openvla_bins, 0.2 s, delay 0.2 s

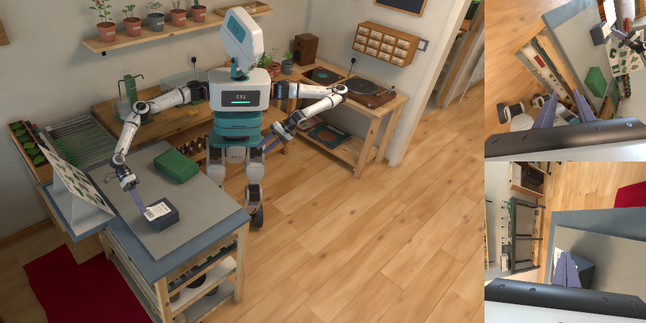R -455 224 1586, 48 88 -2, -46 27 85, 0. L 106 -66 1852, -71 62 33, -67 -47 -57, 40. Base. Camera 1307, 5 -77 -63

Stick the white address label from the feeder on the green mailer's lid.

134 96 134 132 123 128 0 128 128 128 128 128 128 80 128 128 128
